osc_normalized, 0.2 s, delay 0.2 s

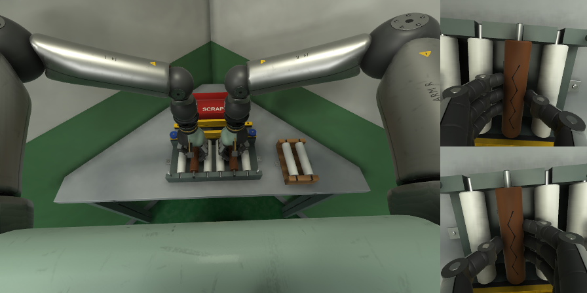R 439 -62 63, -10 0 -99, 0 100 0, 24, tips 0 -22 144, 23 20 146, 0 20 146, -23 20 146. L 439 86 63, -10 0 -99, 0 100 0, 24, tips 0 22 144, 23 -20 146, 0 -20 146, -23 -20 146. Base. Head -2 59. Camera 124 -2 639, 51 -2 -86, -3 -100 0

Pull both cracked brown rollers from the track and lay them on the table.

[-0.061, -0.004, 0.017, 0.002, 0.014, 0.000, 0.86, 0.000, 0.000, 0.000, 0.000, 0.000, 0.000, 0.000, 0.000, 0.000, 0.000, 0.000, 0.000, -0.061, 0.001, 0.016, 0.001, 0.013, 0.001, 0.85, 0.000, 0.000, 0.000, 0.000, 0.000, 0.000, 0.000, 0.000, 0.000, 0.000, 0.000, 0.000, 0.000, 0.000, 0.000, 0.000, 0.000]
